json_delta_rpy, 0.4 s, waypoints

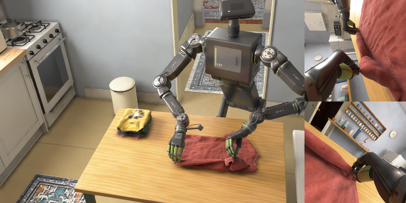R 634 -38 35, 52 14 -84, 81 23 54, 0, tips 18 48 121, 22 59 126, 4 54 124, -12 51 122, -27 54 109. L 548 225 102, 70 26 -67, -40 91 -6, 0, tips 12 -40 125, 21 -49 125, 5 -49 126, -13 -47 122, -27 -49 109. Base. Camera 1804 674 1352, -67 -48 -56, -53 84 -9

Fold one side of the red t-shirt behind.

{"right": {"position": {"x": -4.7, "y": -1.0, "z": -3.0}, "rotation": {"roll": 0.8, "pitch": -2.1, "yaw": 0.0}, "thumb": {"thumb_x": 1.0, "thumb_y": 16.3, "thumb_z": -8.2}, "index": {"index_x": -2.5, "index_y": -15.5, "index_z": -6.5}, "middle": {"middle_x": 0.8, "middle_y": -4.7, "middle_z": -2.2}, "ring": {"ring_x": 0.0, "ring_y": -0.1, "ring_z": 0.0}}, "left": {"position": {"x": -31.8, "y": -10.2, "z": -22.7}, "rotation": {"roll": 0.1, "pitch": 0.0, "yaw": 0.0}, "grip": 0.01, "thumb": {"thumb_x": 6.6, "thumb_y": -31.5, "thumb_z": -15.3}, "index": {"index_x": -1.7, "index_y": 15.1, "index_z": -7.0}, "middle": {"middle_x": 0.1, "middle_y": 10.3, "middle_z": -5.6}, "ring": {"ring_x": 0.0, "ring_y": -0.8, "ring_z": -0.1}, "little": {"little_x": 0.1, "little_y": 0.0, "little_z": 0.0}}, "base": {"forward": 0.0, "left": 0.1, "turn_left": 0.0}}
